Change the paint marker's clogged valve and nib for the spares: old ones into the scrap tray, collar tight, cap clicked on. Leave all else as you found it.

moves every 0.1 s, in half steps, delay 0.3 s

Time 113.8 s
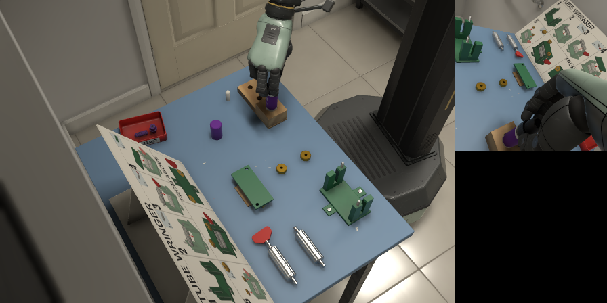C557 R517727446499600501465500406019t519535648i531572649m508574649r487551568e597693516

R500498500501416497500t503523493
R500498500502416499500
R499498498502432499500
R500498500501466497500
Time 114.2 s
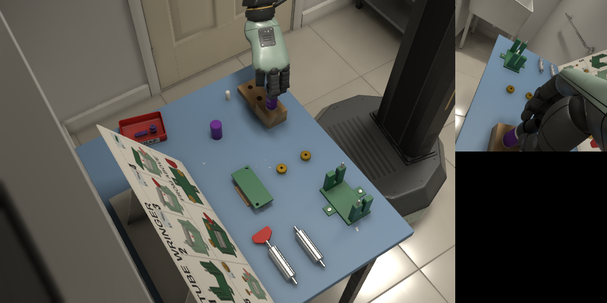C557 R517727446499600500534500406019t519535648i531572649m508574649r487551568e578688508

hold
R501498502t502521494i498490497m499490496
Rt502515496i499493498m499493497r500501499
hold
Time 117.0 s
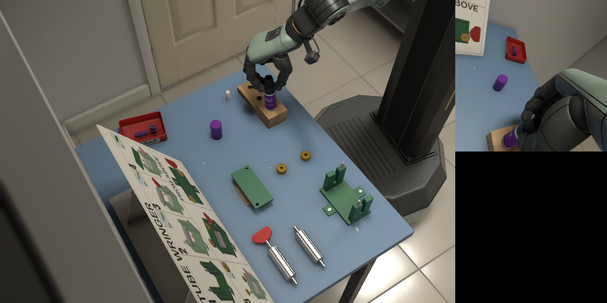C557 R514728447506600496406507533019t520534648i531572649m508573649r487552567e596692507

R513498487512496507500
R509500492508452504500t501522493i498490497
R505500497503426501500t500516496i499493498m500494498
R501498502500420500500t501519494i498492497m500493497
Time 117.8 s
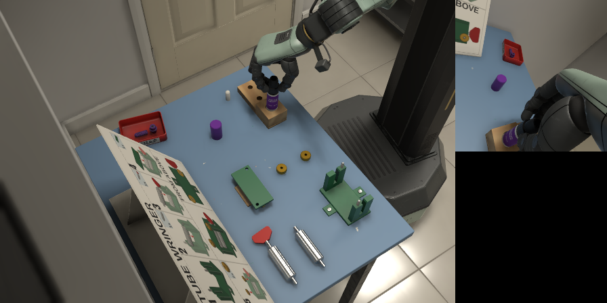C557 R517727446500600501402500520019t520535648i530572649m508574649r487552567e598693507

R501498502497436499500t502523493
R501498502497438499500
R500500500497438499500
R500498500497438499500
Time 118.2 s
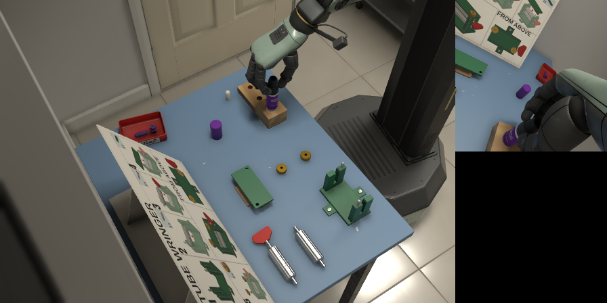C557 R517727446500600501408501461019t519535648i531572649m508574649r487552567e604694517

R500498500500440500500
R500498500500438500500
R500500500499436498500
R498498501499432498500
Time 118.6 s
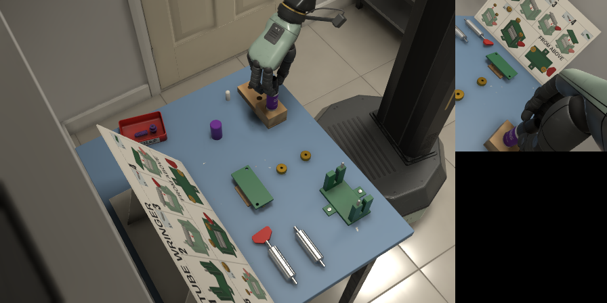C557 R517727446500600500431500427019t519535648i531572649m508574649r487552567e603694518

R498498501499428498500
R498498501499424498500
R500500500501418497500
R500500500501416497500
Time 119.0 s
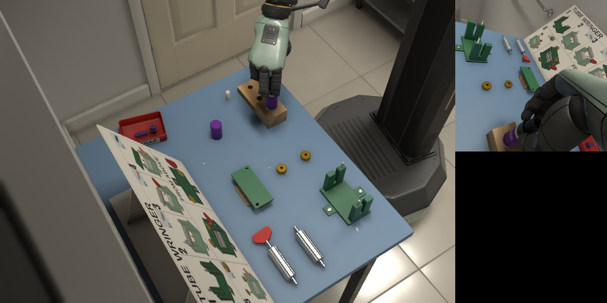C557 R517727446499600500476500403019t519535648i531572649m508574649r487552567e595693515

R497498499502416499500
R498498501502426499500
R500498500501458497500
hold
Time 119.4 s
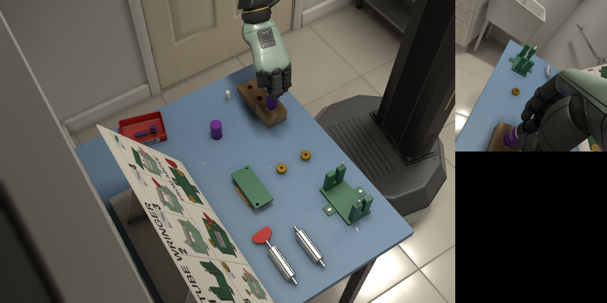C557 R517728446499600500545500411019t519535648i531572649m508574649r487552567e575687507

hold
hold
R500498500500500500500
hold
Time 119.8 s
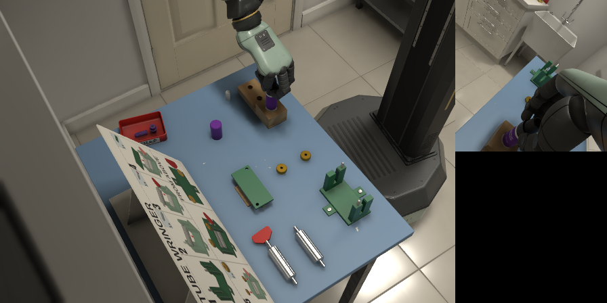C557 R517728446500600500561500421019t519535648i531572649m508574650r487552567e570684504

R503500491507500503500
R511500481512502507500
R508500480511526505500
R499500488506560501500t503524493i498490497
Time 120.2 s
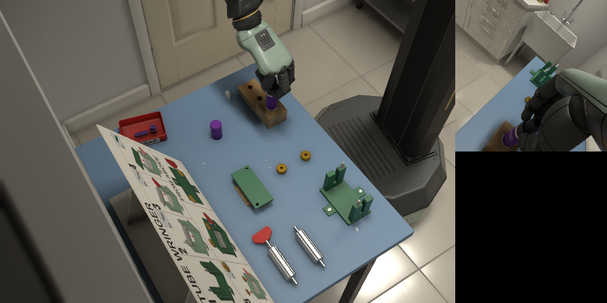C557 R517727446500600501561500421019t519535648i531572649m508574650r487552567e570684504

R494500492501580502500
R494500494498586501500
R493500497498584501500
R492500498498580501500
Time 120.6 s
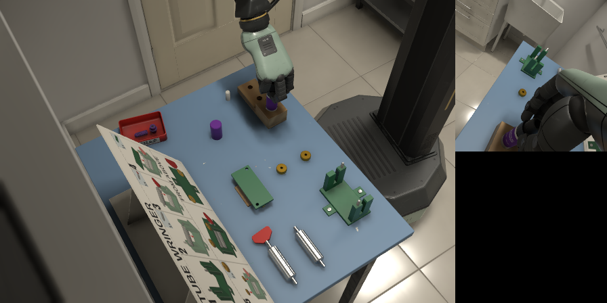C557 R517728444499600508534508406019t519534648i530571649m508573649r487552567e575686504

R490500499499578503500
R489500502499574503500
R491500504499572503500
R491500504499570503500
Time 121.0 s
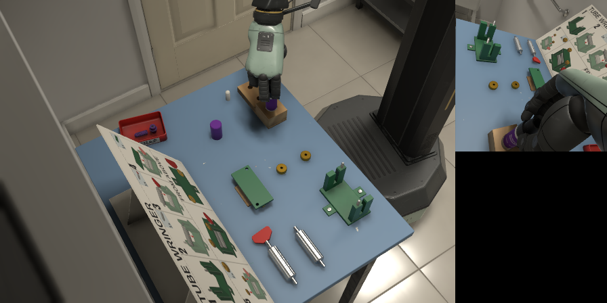C557 R516728444504600507466508406019t520534649i530571649m508573649r487552567e590692511

R491500504498568501500
R492500506500566500500
R493500507501566502500
R494500506501566502500
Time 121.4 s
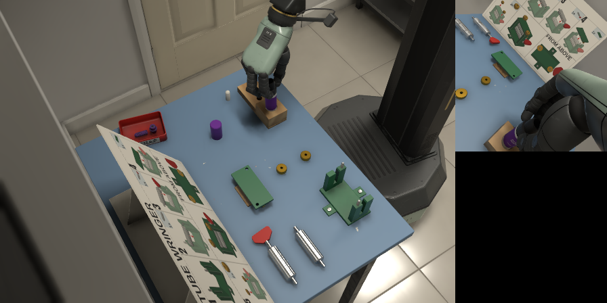C557 R515728444507600504427508432019t520534649i530571649m508573649r487552567e596693513

R496500508501568502500
R497500507501572502500
R500500507501574502500
R501500509501576502500
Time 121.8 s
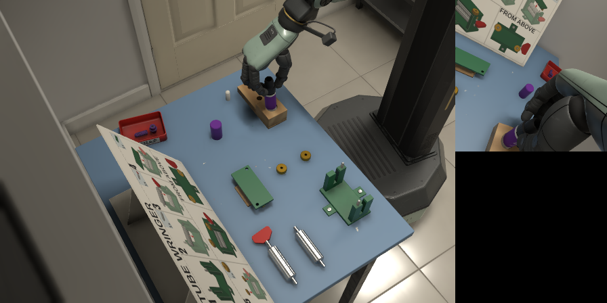C557 R514728446508600500403508476019t520534649i530571649m508573649r487552567e599693513

R502500511502578499500
R505500511502582499500
R507500507504572502500
R513498494511538505500
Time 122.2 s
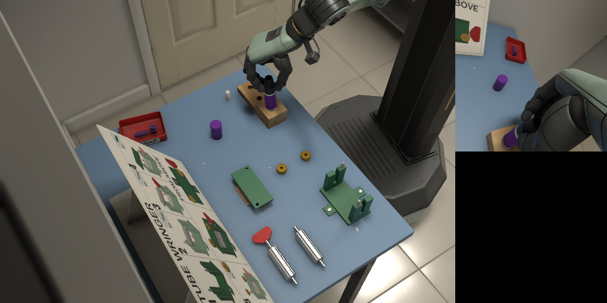C557 R514728447506600496406507533019t520534649i530572650m508573649r487552567e596692507

R513498487512496507500
R508500490506454506500
R503500498503426501500
R502498503500420500500t501523493
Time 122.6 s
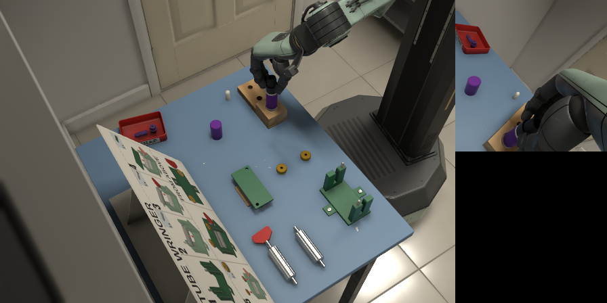C557 R516727446501600498426502567019t520535649i530572650m508573649r487552567e591690498

R501500502498422501500
R500500500498426501500
R500500500497430499500
R500500500497434499500
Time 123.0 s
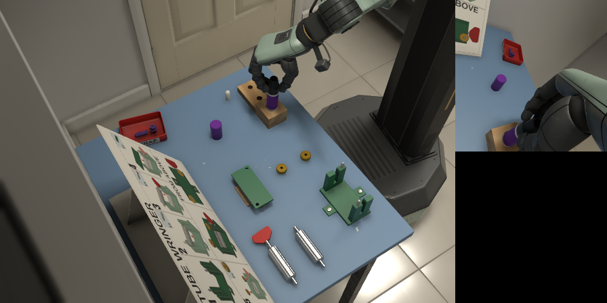C557 R517728446500600501402500520019t520535649i530572650m508573649r487552567e598693507

R501498502498438501500
R501498502498438501500
R501500502499438498500
R498498501499440498500
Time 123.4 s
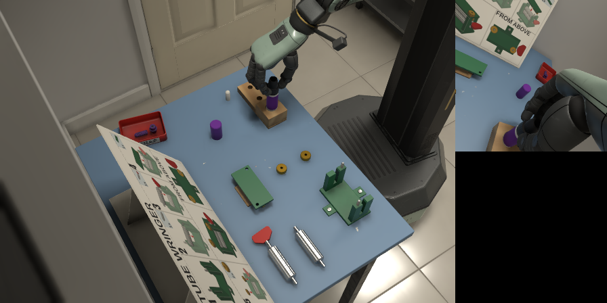C557 R517728446500600501407500463019t520535648i530572650m508573649r487552567e604694517

R497498499497440499500
R500498500497436499500
R501500502500434500500
R498498501500434500500
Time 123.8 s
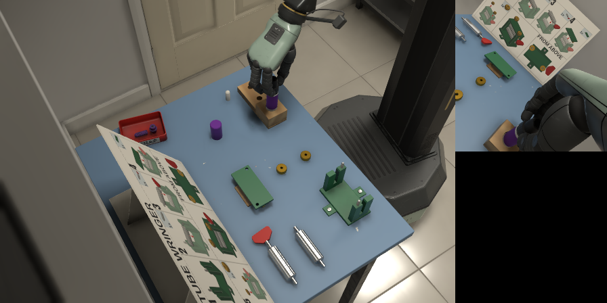C557 R517728446500600500434500424019t520535648i530572650m508573649r487552567e602694517

R500498500501428497500
R500498500501424497500
R497500499499420498500
R498500501499416498500
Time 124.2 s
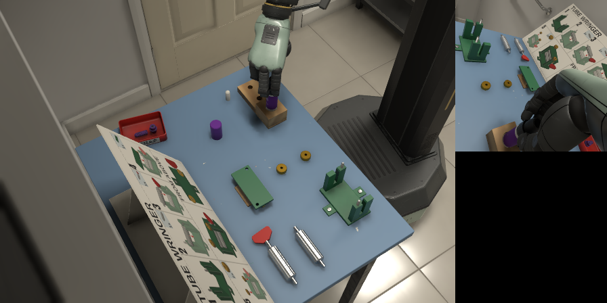C557 R517728446499600500482500402019t520535648i530572650m508573649r487552567e592692514

R500498500502414499500
R500498500502422499500
R499496498501456497500
R500498500501486497500
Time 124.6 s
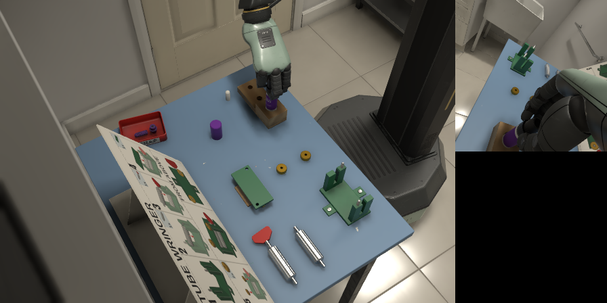C557 R517728446499600500537500407019t520535648i530572650m508573649r487552567e580689509

hold
R501498502
hold
hold
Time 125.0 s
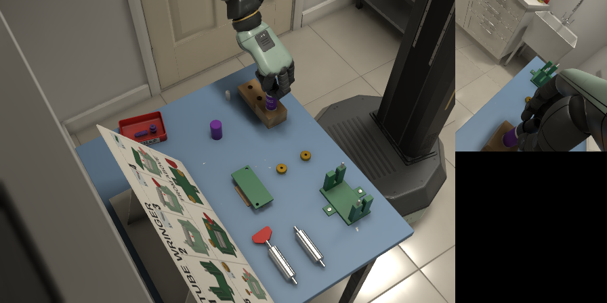C557 R517728446500600500562500421019t520535648i530572650m508574650r487552567e570684504

R506500487508500504500
R512500478514506507500
R505500482511538505500
R498500489503570501500i499492497m499492496
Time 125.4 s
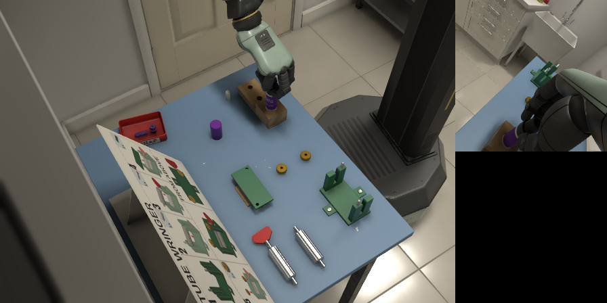C557 R517728445499600502561502421019t520535648i530572650m508574650r487552567e570684503

R493500493498582501500
R491500494498584501500
R492500496498584501500
R492500498498580501500t502525491i498491497m500491496
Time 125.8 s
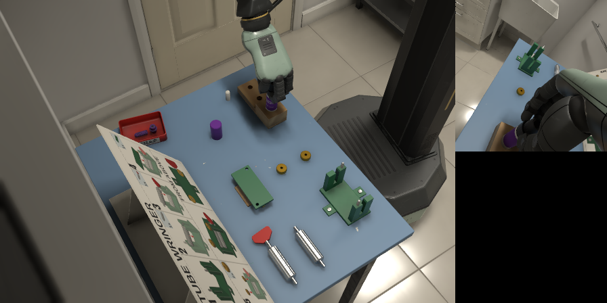C557 R517728444500600508530508405019t520534649i531571649m508572649r487552567e576687505

R490500499498576501500
R489500502499574503500
R489498502499572503500
R489498505499568503500
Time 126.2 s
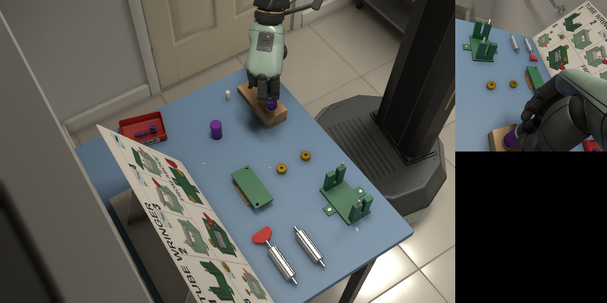C557 R516728444505600507469508405019t520534648i531571649m508573649r487552567e588691510

R489498505499566503500
R492500506501566502500
R492500506501568502500
R494498506501568502500
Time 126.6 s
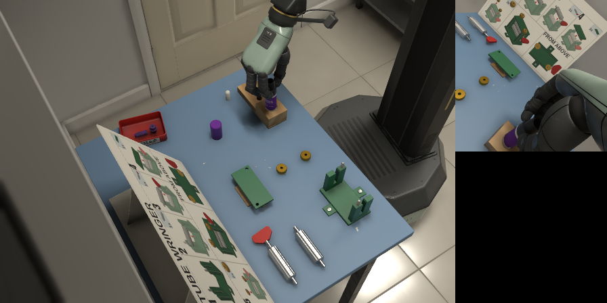C557 R515728445507600504425508435019t520534648i530571649m508573649r487552567e596693513

R496498508501568502500
R496500508500570500500
R498500508500574500500
R501500509503578501500
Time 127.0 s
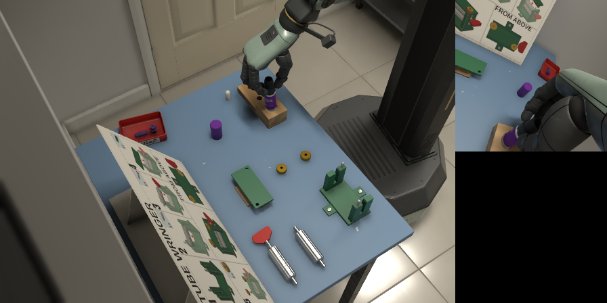C557 R514728446508600500401507487019t519534648i530571649m508573649r487552567e598693512

R505500511503582501500
R505500511502584499500
R508498504506562501500
R513498491512528507500
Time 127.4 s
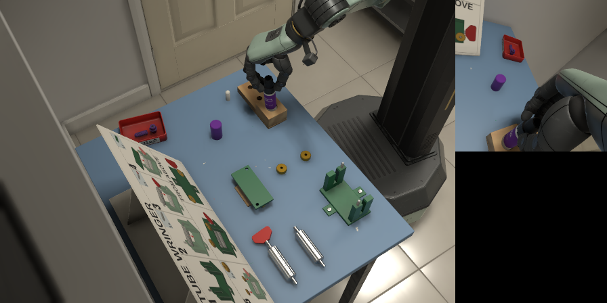C557 R514728447506600496407507537019t520535648i531572650m508573649r487552567e595692506

R514498488510484508500
R507500493505442504500
R503500501502422499500
R501498502499418498500
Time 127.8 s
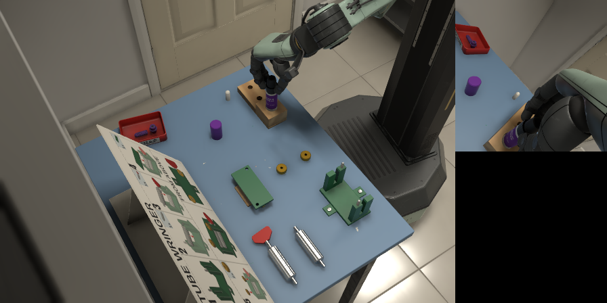C557 R516728446501600499425501566019t520535648i531572650m508574649r487552567e591689497

R500498500498422501500
R500500500498428501500
R501500502497432499500
R501498502497436499500
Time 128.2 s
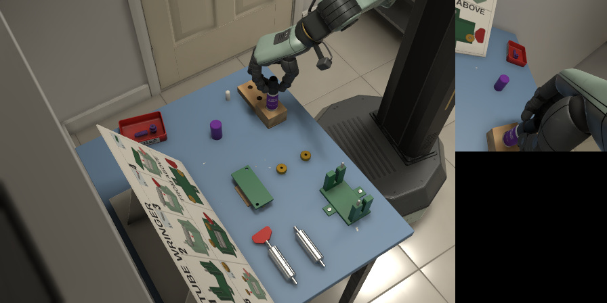C557 R516728446501600501401500515019t520535648i531572650m508574649r487552567e598693508

R501498502498438501500
R501500502498438501500
R500500500499440498500
R500498500499440498500
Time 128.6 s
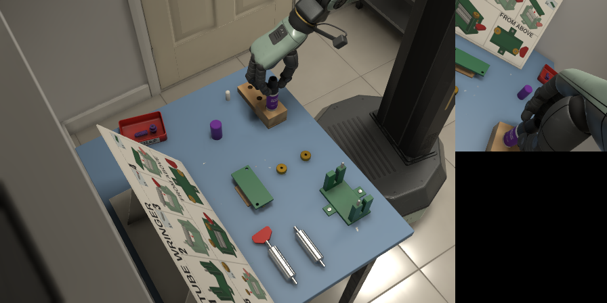C557 R517728446500600501407500465019t520535648i531572650m508574649r487552567e603694516

R500498500499438498500
R498500501499436498500
R498500501499436498500t501523493i498489496
R500498500499432498500
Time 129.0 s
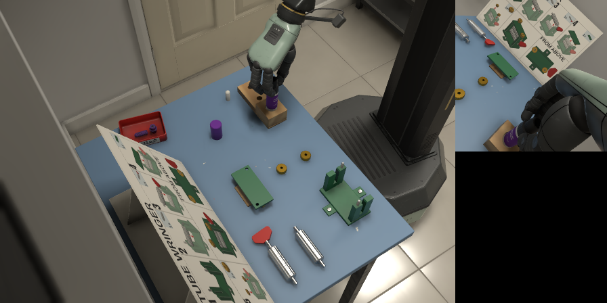C557 R517728446500600501433500426019t520535648i531572650m508574649r487552567e603694518

R500498500499426498500
R498498501499422498500
R498498501499418498500
R498498501502414499500
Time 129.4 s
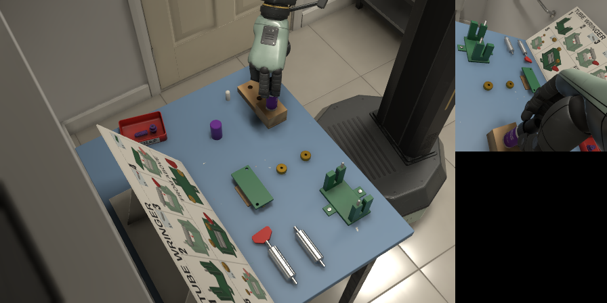C557 R517728446500600500486500401019t519535648i530572649m508574649r487552567e591692513

R500498500502414499500
R500498500501432497500
R500498500501466497500
hold
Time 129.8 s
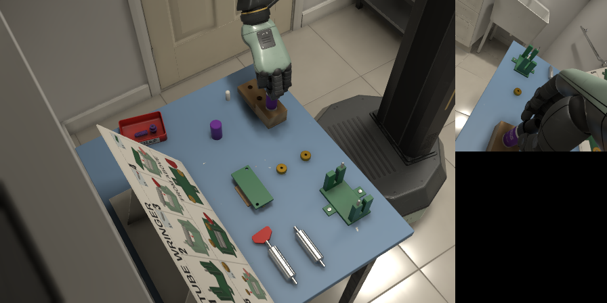C557 R517728446499600500549500413019t519535648i530572649m508574649r487552567e574687506

Rt502521494i499491497m500491497
Rt501516496i499493498m500494498
R500498500500500500500
R503500493504500502500m500493497
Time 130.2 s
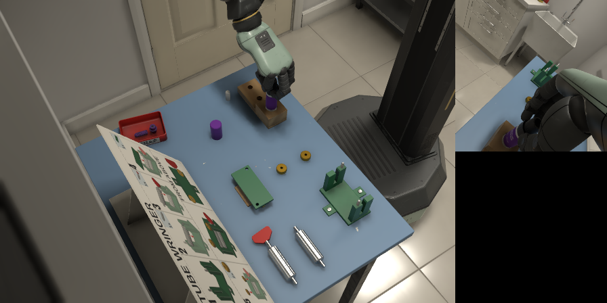C557 R517728446500600500561500421019t519535648i530572649m508574649r487552567e570684504

R508502483512500507500
R507502481512520507500
R500498486507554503500t502518495
R496500491500578500500t503522493i499493497m499493497
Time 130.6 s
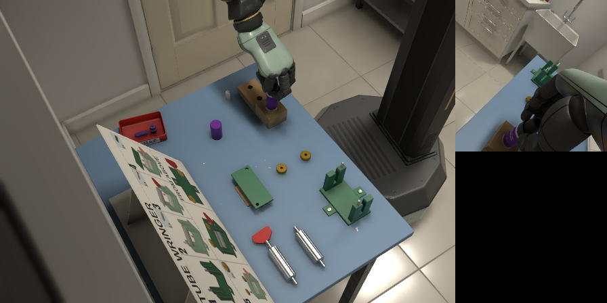C557 R517728445499600503561503421019t519535648i531572650m508574650r487552567e570684503

R492500496498586501500t503525492i498492497m499492497
R492498496498584501500t503526492i498491497
R492500496498580501500m500491496
R492500498499578503500
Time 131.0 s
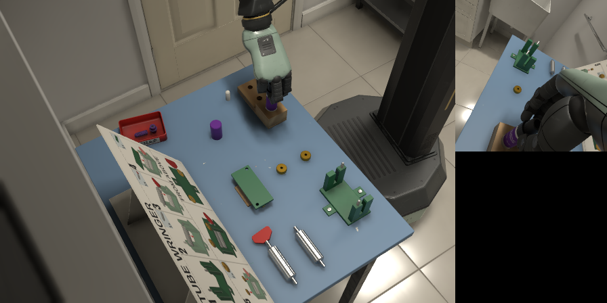C557 R517728444500600508522508403019t519534648i531571649m508573649r487552567e577688505

R489498502499576503500
R489500502499572503500
R491500504499570503500
R491500504499568503500
